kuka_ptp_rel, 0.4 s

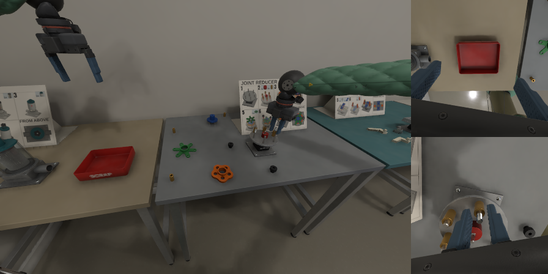R joints 120 44 -118 109 -72 78 101, 736 -201 107, 0 -1 -100, -69 -72 1, 24. L joints 2 115 19 112 121 -98 35, 555 523 343, 0 1 -100, 11 -99 -1, 110. Torso joints 555. Base. Camera 146 18 450, 80 15 -58, 19 -98 0

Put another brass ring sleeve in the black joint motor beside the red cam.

R: PTP_REL {A1 1.88, A2 -4.59, A3 2.33, A4 -2.20, A5 3.48, A6 1.65, A7 2.12}
R: GRIP(32.6)
L: PTP_REL {A1 -0.10, A2 0.00, A3 -0.01, A4 -0.12, A5 -0.02, A6 0.02, A7 -0.11}
